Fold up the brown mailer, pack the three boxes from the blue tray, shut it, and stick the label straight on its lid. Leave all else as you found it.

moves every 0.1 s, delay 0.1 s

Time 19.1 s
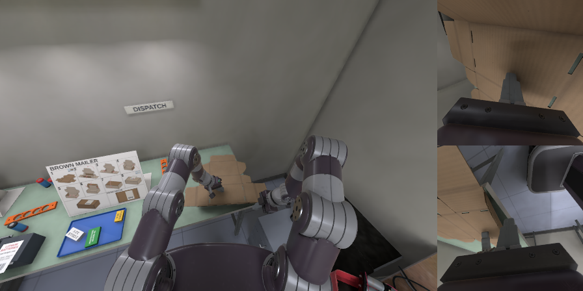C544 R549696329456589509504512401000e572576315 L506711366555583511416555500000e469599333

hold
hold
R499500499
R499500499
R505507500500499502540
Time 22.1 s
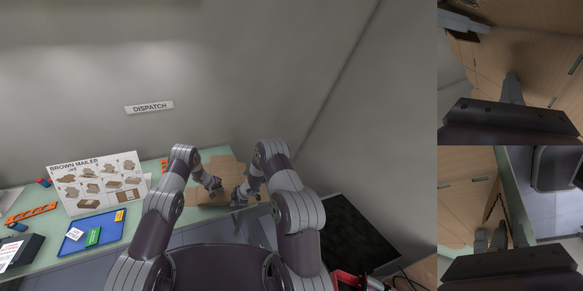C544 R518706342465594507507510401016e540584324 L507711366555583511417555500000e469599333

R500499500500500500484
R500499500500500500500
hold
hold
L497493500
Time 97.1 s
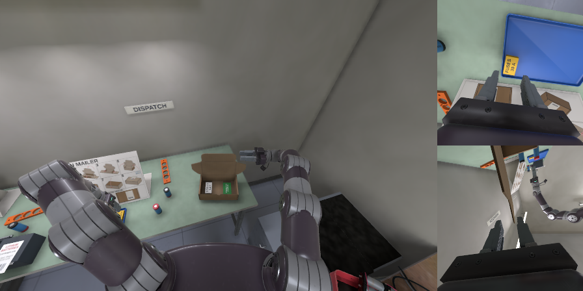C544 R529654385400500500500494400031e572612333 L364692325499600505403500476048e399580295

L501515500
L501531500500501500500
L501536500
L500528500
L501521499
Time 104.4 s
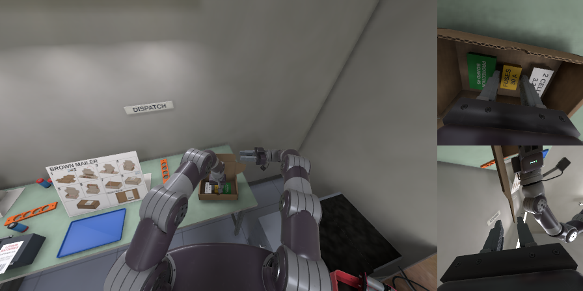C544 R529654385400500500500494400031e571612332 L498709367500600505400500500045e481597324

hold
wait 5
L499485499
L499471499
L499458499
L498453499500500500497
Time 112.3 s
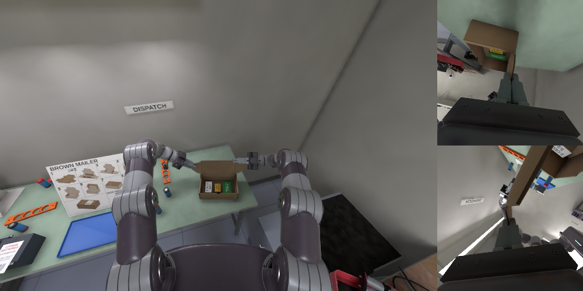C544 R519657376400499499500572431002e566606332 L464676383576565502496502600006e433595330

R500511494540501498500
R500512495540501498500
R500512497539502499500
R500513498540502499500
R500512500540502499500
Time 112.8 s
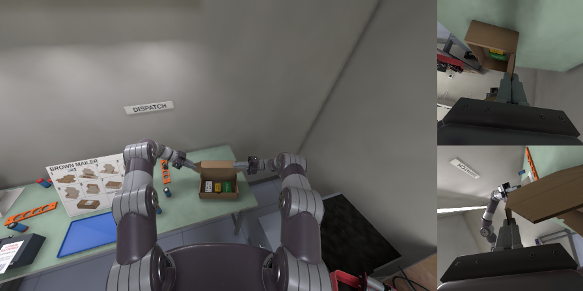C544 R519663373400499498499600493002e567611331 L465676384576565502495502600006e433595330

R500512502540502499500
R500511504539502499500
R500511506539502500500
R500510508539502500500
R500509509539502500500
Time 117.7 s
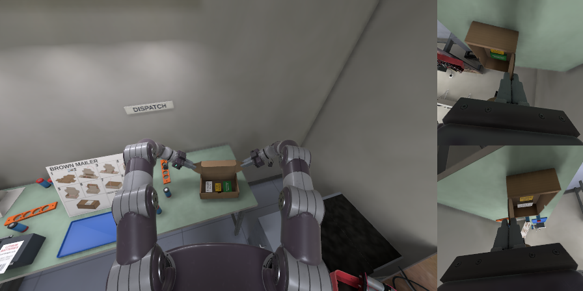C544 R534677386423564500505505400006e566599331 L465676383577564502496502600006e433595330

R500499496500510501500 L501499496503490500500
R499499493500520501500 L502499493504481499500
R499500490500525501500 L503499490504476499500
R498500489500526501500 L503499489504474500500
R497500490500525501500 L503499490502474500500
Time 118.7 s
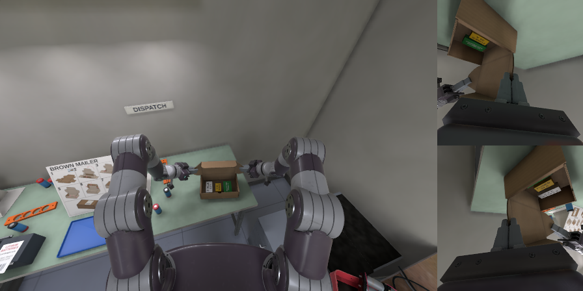C544 R532677380442561553435504424006e559578320 L467676378554561558428497570006e441576318

R493500493500525501500 L507500495500474499500
R492501494500526501500 L507500495500474499500
R492500495500526501500 L508499496500474500500
R491500497500526501500 L508499498500473500500
R491500498500526501500 L508499499500473499500
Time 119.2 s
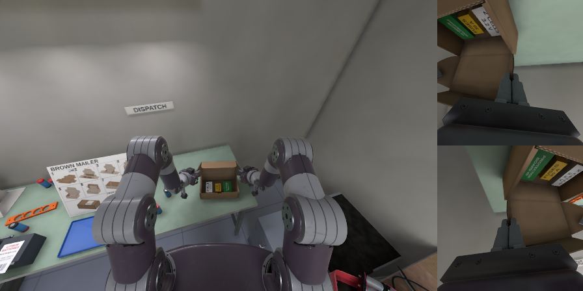C544 R529678378470560574408502461006e545576316 L470677376523561576405498530006e458575315

R491500498500526501500 L508499500501473499500
R491500499500526502500 L508499500501473499500
R491501498501525502500 L507499500502475499500
R494504494506517502500 L506502495506484499500
R497507490512507501500 L503505490512493499500
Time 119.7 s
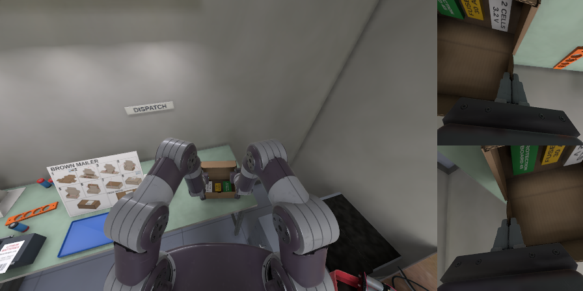C544 R525678377504559581400499505006e527578313 L474677375488559580401500484006e476577313

R500509488515501501500 L501507487515499500500
R501510489515500501500 L500508488516501501500
R502511490515499500500 L500509490516502501500
R502512491515498499500 L500510490516502502500
R502513492515497499500 L499510491515503502500
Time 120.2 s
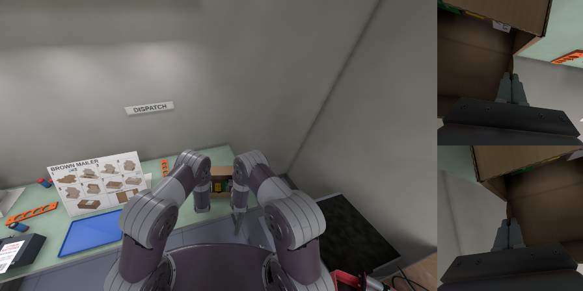C544 R525682371503535594400496504006e523595316 L475682370488535593401504485006e483595315

R502512493514497499510 L499510492513503502500
R502509495508497499509 L499506494508502501500
R502504496502497498500 Le508512513
R501496486499498498500 L500500499500500500500
R502492474497499499500 Le507502511
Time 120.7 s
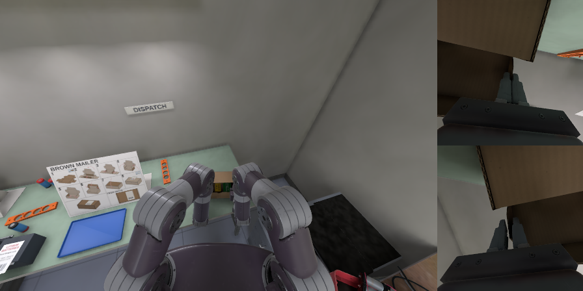C544 R526686368497520598400498498015e524606316 L475685366490520598401504489006e484605316

R507489472496500500500 L500500499
R514488478496499500500
R518482492494492498503
R517476505491483496506
R511470515488474494500
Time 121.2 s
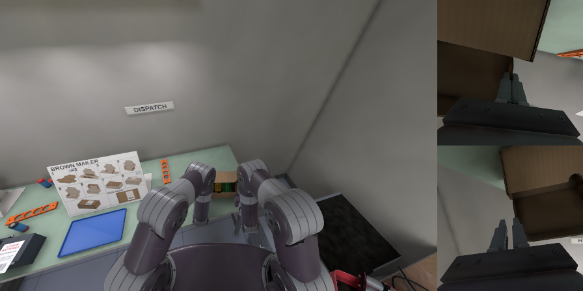C544 R532679359491530595400500490021e538592316 L475685367491520598401504490006e485606318

R505468519486468493504
R502466519485464491500
R501467516485464490507
R497472514485465490500e514472488 Le503501505
R490479511484466489512
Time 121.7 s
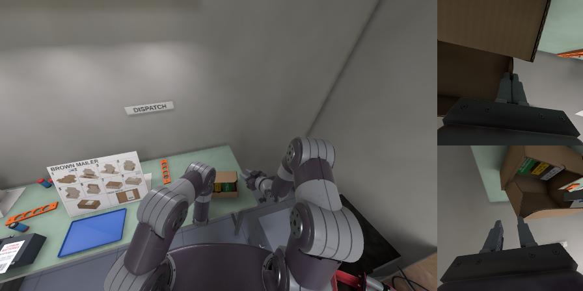C544 R533664368449554567422504438032e559565308 L474685367490520598401504489006e484606319

R477490506484466489500
R464499501485466489512
R456505497485466490500
R454506495484466491512
R455507493484466491500
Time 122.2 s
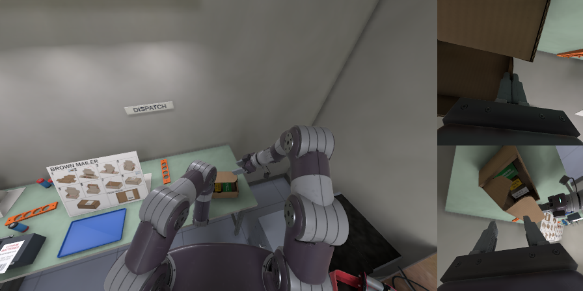C544 R517662369437577511472491405067e549567318 L474685367490520597401504489006e485606319

R460507493485469491500
R475504495491480494500
hold
R499499499500499500500
hold
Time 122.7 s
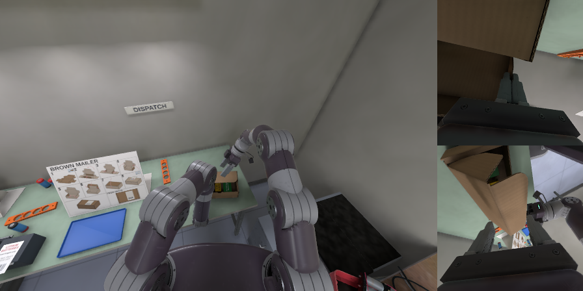C544 R504664366448582476505475403068e540576324 L475685366491520598401504490006e485606319

hold
R500506499499500500497
R500514498497500500500
R501517498497500500496
R501516499498500500492
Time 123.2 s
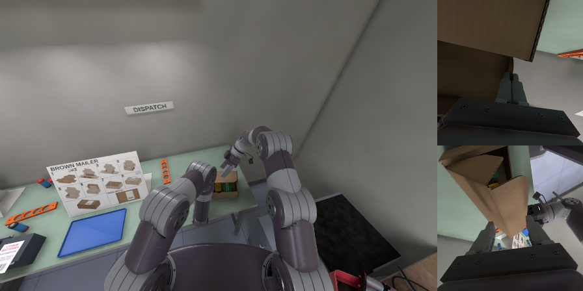C544 R504668366449582474505473404061e540580327 L475685367490520598401504489006e485606319

R500512499505500501500
R500507499512500501495
R500505498515501500500
R500504497514501500500 L499498500500500500510
R500503497509500500500 L499498501499501501500
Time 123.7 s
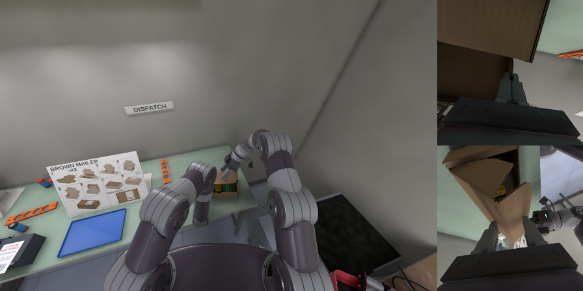C544 R504673367447584487505487401053e540576324 L475685366491520597401504490006e485606319

L500497500497502502500
L501494488496502501500
R500500499500500499500 L500491476496501500500
L494488471497500500500
L486486476496501500495
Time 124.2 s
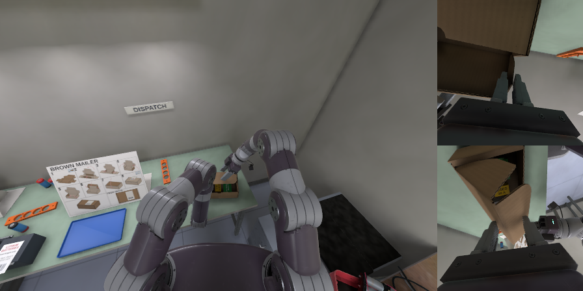C544 R505673366447585491505492400053e540575323 L474683361493526596400502492016e486600316

L479488490492508501500
L475491505488515502496
L477494515484522502500
L482495520480528503495
L488495524479531504500
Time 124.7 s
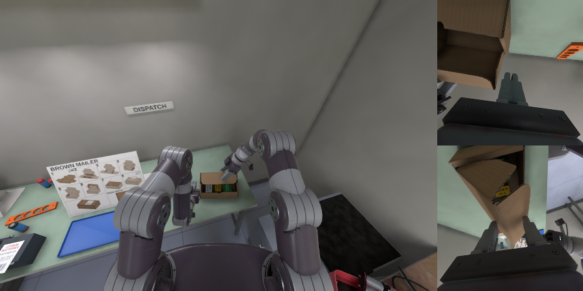C544 R505674366448585491505493400052e541575323 L464678361513544589401500515000e453582320

L493497527479531504500
L498500532480528504500
L502502536481526505500
L505503537483524505500
L507503536484522505500
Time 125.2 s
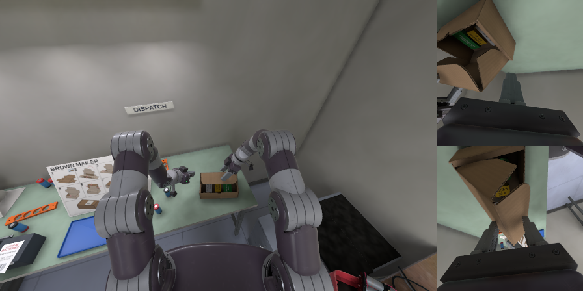C544 R505674366448585491505493400052e541575323 L463678378546572552421507560000e441574321

L510505533485521505500
L521512525486519505500
L535519516487516504500
L547524510489513502500
R500500499501500501494 L550525506492511502500
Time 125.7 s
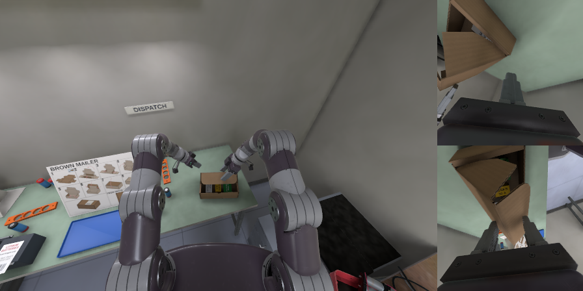C544 R505674366448585491505493400052e541575323 L475684392552584516444520580000e449591332

R500502498507500501500 L547528502494508501500
R500504497514500501490 L542529500496506501500
R501506496518500500492 L532528494498503500500
R501507495519500500490 L522524489
R501508494519500500500 L512515490
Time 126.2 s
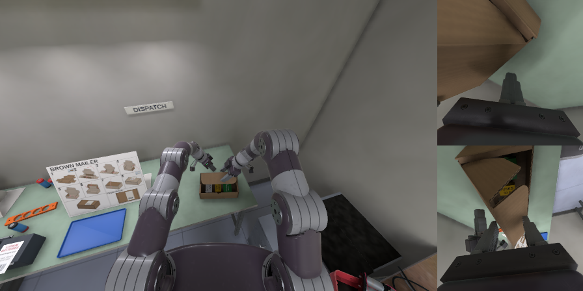C544 R504675365446584508505513401045e540571318 L495699393551586502453526584000e461608335

R501510492519500500494e499502492 L505506493
R501511492519500500500e499506493 Le501501500
R501511492519500500500
R501512492519500500500
R501513492519500501500
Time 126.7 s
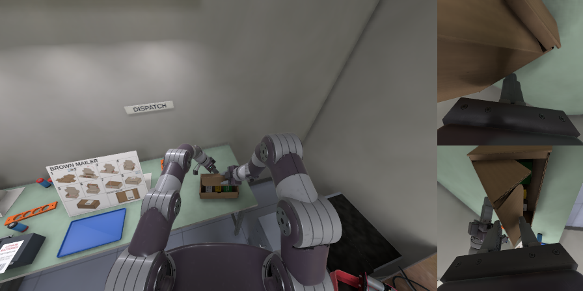C544 R505679363445575536504546411038e540573313 L497701391551586503453526584000e461607336

R500514492518500501500
R500514493517500500500
R500510495512500500500
hold
R500500499
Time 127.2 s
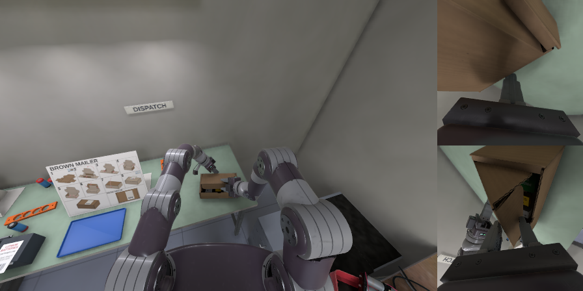C544 R505686360444562555504569427038e540582312 L497701391551586503453526584000e461608336

L500499499
R500499500499500500500
R498498497494501500500
R496497495489502500490
R496501493492502500491
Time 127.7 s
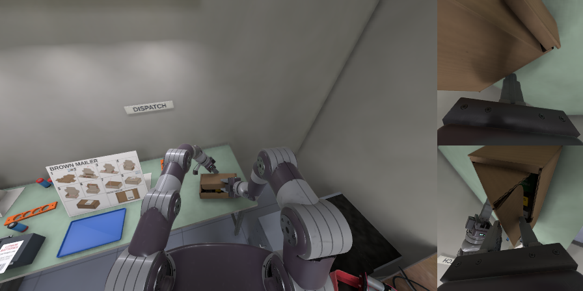C544 R504685359445566551503562422038e539580311 L497701391551586503453526584000e461608336

R498506493
R499507494496500500500
R499503495489499500504
R499500496484499499500
R500500496482500499510
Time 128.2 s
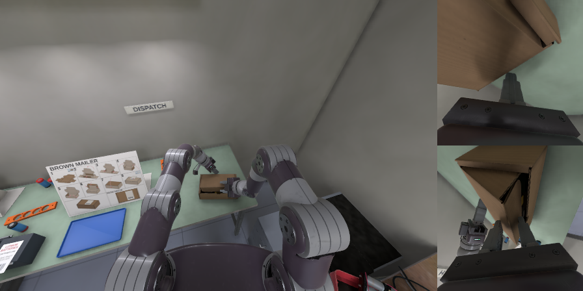C544 R504687357445573540503550413034e539578313 L497701391551586503453526584000e461608336

R500500497482500500505
R500500496482500500500
R500503494483500499503
R500508492485500499512
R500512493489500500500
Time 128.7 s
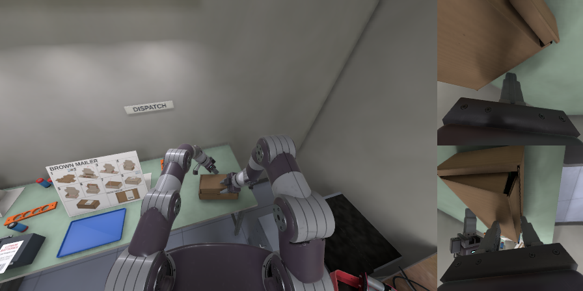C544 R504688354447583516503521402052e539576319 L497701391551586503452526584000e461607335

R500514495493500500500
R500514496 L497493502500501500500
R500511497498500500500 L494486506500502500500
R500509498 L489481507500502500500
R500507498 L487479503
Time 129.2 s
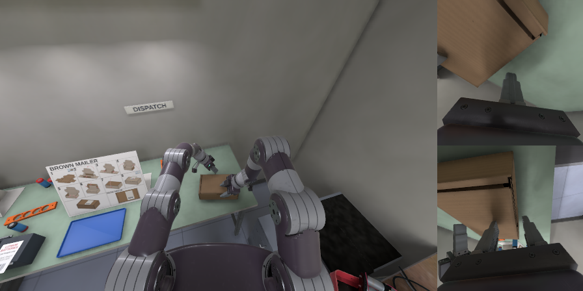C544 R504695353447584510504514401052e538581323 L495697393551586502454526585000e460607336

R500505498 L485477501
R500501498 L485477500
R500492498500500500500 L485478498500499500500
R500480498501501500500 L485479496501497500500
R501470499502502500500 L484480486503491500500
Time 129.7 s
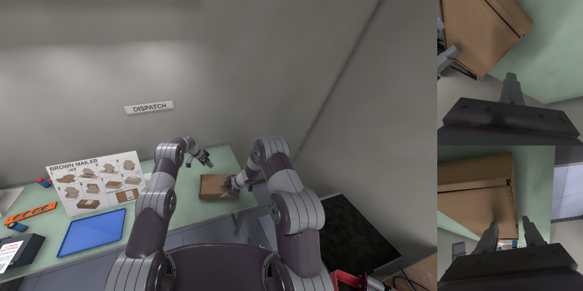C544 R504692353447584511503515401051e539578321 L487686393551586503453525584000e455596333

R504469497502505501496 L482482472506483501500
R510475496502514503500 L481485462508477502500
R517483494501523504496 L481487459508475503500
R522488494500529505500 L481489459507475503500
R524490494500530505496 L480490460507475503500
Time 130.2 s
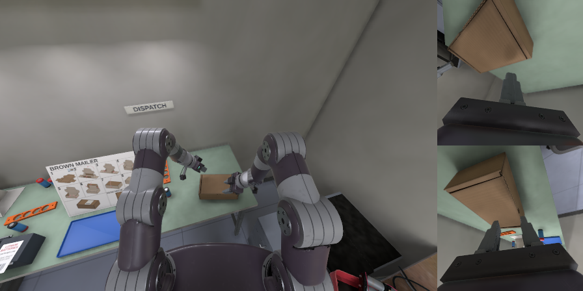C544 R510681352448581529473517405043e542568313 L477678377542584533423514563000e453570321

R524491494500530505500 L480490459507475503500
R524491493500530505497 L479490458508475503500
R524491493500531505500 L480490458508475503500
R524491493500531505496 L479490459508475503500
R525491494500530505500 L479489460508475503500
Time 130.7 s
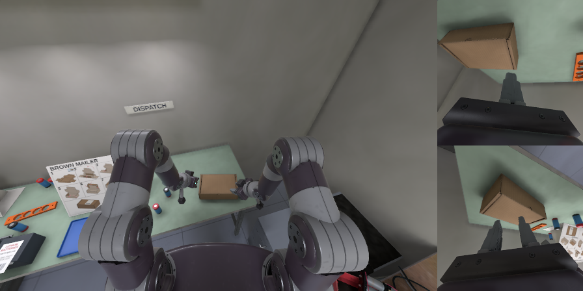C544 R523676349464576554426512434032e545564303 L467673356518579558403504524000e455560303

R525490494500530505496 L478489462508475503500
R525490493500531505500 L484492474506482503500
R525491492500531505497 L493496489
R526491492500531505500 L499498499
R525492492500530505500 L501499501501500500500
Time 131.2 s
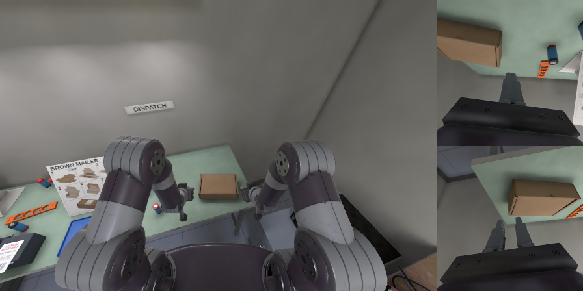C544 R536672346490574566402503481025e543560296 L460670345500575567400500500000e459558296

R517494494500521503500 L501499501
hold
R501498499500502500500 L500499500
hold
hold
hold
